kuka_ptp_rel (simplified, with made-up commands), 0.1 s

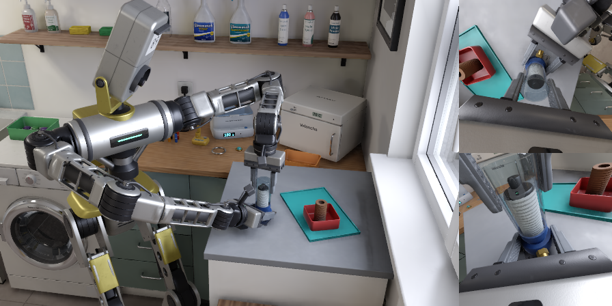R joints 82 -14 -116 68 4 18 -100, 342 310 22, -20 90 -39, 98 22 0, 58. L joints -48 106 53 124 101 -88 167, 342 311 109, 0 0 -100, -86 -52 0, 46. Torso joints 349. Base. Camera 1247 -472 851, -72 52 -46, 59 81 0

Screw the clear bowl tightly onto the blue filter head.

R: PTP_REL {A1 -0.04, A2 -0.04, A3 -0.02, A4 -0.13, A5 0.00, A6 0.08, A7 0.01}
R: GRIP(45.1)
L: PTP_REL {A1 0.09, A2 0.15, A3 -0.69, A4 -0.04, A5 -0.23, A6 0.55, A7 -0.03}
L: GRIP(33.7)
